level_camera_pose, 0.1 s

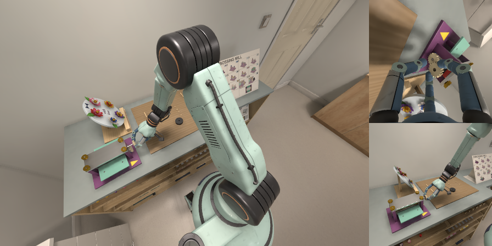R -254 619 296, -58 72 -37, -60 -69 -40, 30, tips 0 -17 147, 16 17 146, -26 11 151. Base. Camera 691, 0 82 57, 100 0 0
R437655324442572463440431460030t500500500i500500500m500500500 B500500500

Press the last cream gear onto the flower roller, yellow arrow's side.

R436655324441572463440431460014t500499500i480496491m519499495
